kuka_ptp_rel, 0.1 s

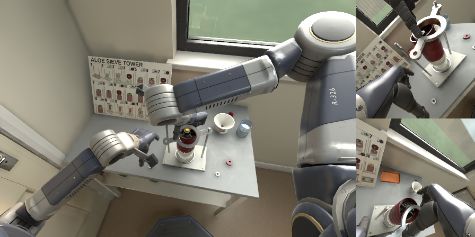R joints 11 106 -101 108 77 -103 140, 420 -64 247, 2 1 -100, 71 -71 1, 72, tips 15 -12 123, 15 105 124, 6 44 74, -10 40 66, -21 39 59. L joints 58 40 -95 122 26 -78 27, 395 76 133, 0 0 -100, -87 50 0, 72, tips 15 12 123, 15 -106 124, 6 -43 75, -10 -40 66, -22 -39 60. Torso joints 608. Base. Head -5 52. Camera 109 -6 683, 62 -6 -79, -9 -100 0

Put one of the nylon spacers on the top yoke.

R: PTP_REL {A1 0.30, A2 0.10, A3 0.14, A4 0.41, A5 0.08, A6 -0.06, A7 0.10}
R: GRIP(67.1)
R: SET_thumb({thumb_x 0.5, thumb_y 3.8, thumb_z 1.3})
R: SET_index({index_x 0.1, index_y -5.5, index_z 1.6})
L: PTP_REL {A1 0.07, A2 -0.18, A3 -0.30, A4 -0.14, A5 -0.30, A6 0.19, A7 0.02}
L: GRIP(67.2)
L: SET_thumb({thumb_x 0.0, thumb_y -4.3, thumb_z 1.4})
L: SET_index({index_x 0.1, index_y 9.1, index_z 1.6})
